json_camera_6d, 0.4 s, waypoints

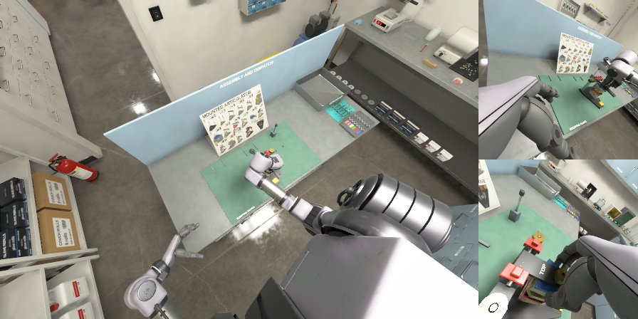R 175 31 888, 0 41 91, 87 -45 20, 44, tips 15 16 124, 23 77 125, 5 74 125, -12 42 56, -27 39 53. L -165 325 641, 82 8 57, 32 76 -57, 96, tips 15 12 123, 26 -105 124, 5 -106 125, -16 -106 122, -40 -102 103. Base. Head -48 66. Camera 962, 0 -41 -91
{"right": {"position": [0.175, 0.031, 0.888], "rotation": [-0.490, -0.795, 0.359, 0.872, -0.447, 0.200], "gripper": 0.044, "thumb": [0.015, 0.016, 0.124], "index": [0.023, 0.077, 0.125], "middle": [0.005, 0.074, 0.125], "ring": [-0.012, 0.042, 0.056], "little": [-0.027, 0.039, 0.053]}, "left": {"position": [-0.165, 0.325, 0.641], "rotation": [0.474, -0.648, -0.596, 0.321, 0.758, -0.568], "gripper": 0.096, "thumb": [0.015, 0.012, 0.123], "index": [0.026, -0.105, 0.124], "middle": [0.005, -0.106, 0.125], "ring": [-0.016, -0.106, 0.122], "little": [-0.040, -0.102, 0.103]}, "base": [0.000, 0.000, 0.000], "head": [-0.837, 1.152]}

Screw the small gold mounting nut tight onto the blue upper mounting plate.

{"right": {"position": [0.175, 0.032, 0.888], "rotation": [-0.649, -0.692, 0.315, 0.760, -0.593, 0.264], "gripper": 0.029, "thumb": [0.016, 0.033, 0.121], "index": [0.022, 0.066, 0.123], "middle": [0.005, 0.066, 0.123], "ring": [-0.012, 0.042, 0.056], "little": [-0.027, 0.039, 0.052]}, "left": {"position": [-0.165, 0.325, 0.641], "rotation": [0.474, -0.648, -0.596, 0.321, 0.758, -0.568], "gripper": 0.096, "thumb": [0.015, 0.012, 0.123], "index": [0.026, -0.105, 0.124], "middle": [0.005, -0.106, 0.125], "ring": [-0.016, -0.106, 0.122], "little": [-0.040, -0.102, 0.103]}, "base": [0.000, 0.000, 0.000], "head": [-0.837, 1.152]}
